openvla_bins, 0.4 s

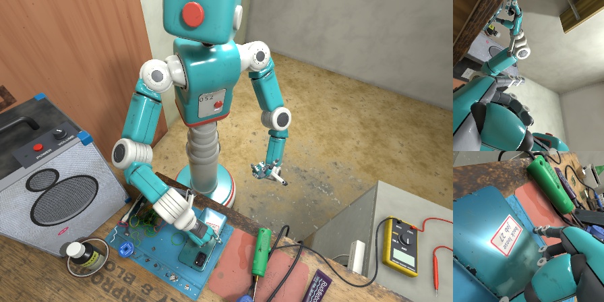R -62 229 618, -10 59 80, 90 39 -17, 60, tips 10 -15 78, 15 80 77, 4 30 43, -6 28 38, -15 28 34. L 121 47 712, 9 -52 -85, 84 -41 35, 60, tips 11 18 77, 15 -78 78, 4 -25 70, -7 -25 71, -17 -61 71. Camera 651, 7 -58 -81

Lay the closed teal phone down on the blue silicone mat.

136 111 115 128 128 128 240 128 128 128 127 126 129 128 128 128 128 128 128 128 128 128 128 128 128 128 128 128 239 128 128 128 128 128 128 128 128 128 128 128 128 128 128 128
